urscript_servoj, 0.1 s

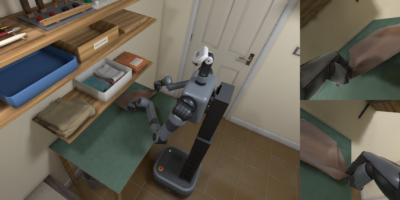R joints -9 53 -30 114 -1 -57 71, 481 -326 88, 6 -2 -100, 94 -32 6, 1, tips 16 32 123, 24 49 124, 6 49 125, -13 48 121. L joints 14 16 -47 94 -9 -63 51, 543 24 81, 6 -1 -100, -99 12 -6, 0, tips 14 -47 120, 24 -49 123, 6 -60 124, -13 -50 121. Torso joints 747. Base. Camera -58 998 1365, 29 -64 -71, -88 -47 7
servoj([-0.1559, 0.9164, -0.5262, 1.9863, -0.0111, -0.9944, 1.2340]) # right
rq_move(253) # right
set_thumb([0.016, 0.032, 0.123]) # right
set_index([0.024, 0.049, 0.124]) # right
set_middle([0.006, 0.049, 0.125]) # right
set_ring([-0.013, 0.048, 0.121]) # right
servoj([0.2411, 0.2787, -0.8238, 1.6426, -0.1579, -1.0977, 0.8882]) # left
rq_move(255) # left
set_thumb([0.014, -0.047, 0.120]) # left
set_index([0.024, -0.049, 0.123]) # left
set_middle([0.006, -0.060, 0.124]) # left
set_ring([-0.013, -0.050, 0.121]) # left
set_torso([0.747])
set_base([0.000, 0.000, 0.0000])

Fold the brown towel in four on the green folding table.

servoj([-0.1636, 0.9490, -0.5074, 2.0517, 0.0270, -1.0224, 1.2073]) # right
rq_move(255) # right
set_thumb([0.021, 0.064, 0.109]) # right
set_index([0.022, 0.029, 0.114]) # right
set_middle([0.006, 0.037, 0.119]) # right
set_ring([-0.013, 0.047, 0.121]) # right
servoj([0.2152, 0.3077, -0.8116, 1.7552, -0.1498, -1.1757, 0.8731]) # left
set_thumb([0.021, -0.069, 0.108]) # left
set_index([0.022, -0.033, 0.115]) # left
set_middle([0.006, -0.051, 0.120]) # left
set_base([0.000, 0.000, -0.0002])
